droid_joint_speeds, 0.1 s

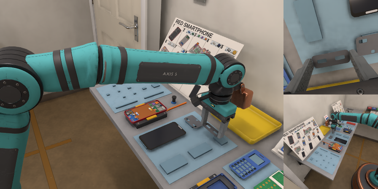R joints 23 16 85 0 78 -14, 759 -304 52, 0 0 -100, 17 98 0, 69. Camera 195 -590 594, 53 63 -57, 76 -65 0

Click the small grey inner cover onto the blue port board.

[-0.21, -0.30, 0.41, 0.00, -0.10, 0.21, 0.39]
